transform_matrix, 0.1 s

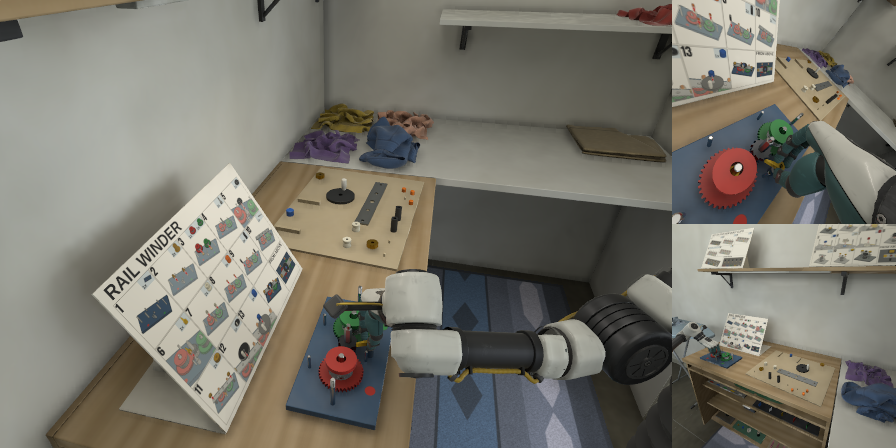R 568 -290 62, 6 -2 -100, 3 -100 2, 5, tips 15 36 124, 23 55 125, 6 57 124, -10 43 56, -22 42 51. Base. Camera 680 227 642, -8 -84 -54, -100 9 0
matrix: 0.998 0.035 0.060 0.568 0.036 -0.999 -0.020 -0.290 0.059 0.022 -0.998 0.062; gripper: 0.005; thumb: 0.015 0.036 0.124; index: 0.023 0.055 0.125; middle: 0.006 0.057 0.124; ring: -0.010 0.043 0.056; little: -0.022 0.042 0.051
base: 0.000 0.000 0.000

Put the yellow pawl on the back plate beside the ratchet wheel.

matrix: 0.998 0.035 0.061 0.568 0.036 -0.999 -0.020 -0.290 0.060 0.022 -0.998 0.056; gripper: 0.000; thumb: 0.016 0.045 0.121; index: 0.022 0.050 0.123; middle: 0.006 0.053 0.123; ring: -0.011 0.043 0.056; little: -0.021 0.041 0.052
